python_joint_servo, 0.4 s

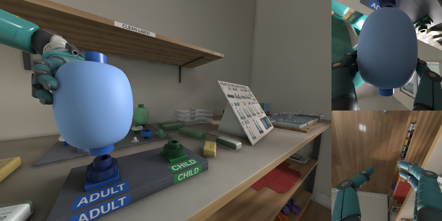R joints 113 101 -78 121 104 -85 -11, 431 -336 127, 0 0 -100, 55 84 0, 56, tips 0 -37 146, 12 36 147, -12 36 147. L joints 99 111 -75 122 -19 66 -1, 350 207 196, -22 -82 -53, 96 -26 0, 112, tips 0 66 146, 12 -64 147, -12 -62 147. Torso joints 359. Base. Camera 181 24 183, 96 26 -11, 26 -97 0
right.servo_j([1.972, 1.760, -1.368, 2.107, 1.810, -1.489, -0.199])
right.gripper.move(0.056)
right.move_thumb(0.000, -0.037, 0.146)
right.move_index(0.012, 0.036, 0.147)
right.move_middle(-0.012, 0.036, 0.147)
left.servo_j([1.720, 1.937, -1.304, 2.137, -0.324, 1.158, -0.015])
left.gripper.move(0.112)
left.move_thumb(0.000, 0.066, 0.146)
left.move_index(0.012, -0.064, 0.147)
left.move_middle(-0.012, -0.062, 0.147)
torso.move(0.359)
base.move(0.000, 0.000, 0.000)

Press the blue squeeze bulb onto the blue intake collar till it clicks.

left.servo_j([1.698, 1.930, -1.317, 2.133, -0.330, 1.144, -0.043])
left.gripper.move(0.097)
left.move_thumb(0.000, 0.029, 0.148)
left.move_index(0.012, -0.033, 0.149)
left.move_middle(-0.012, -0.033, 0.148)
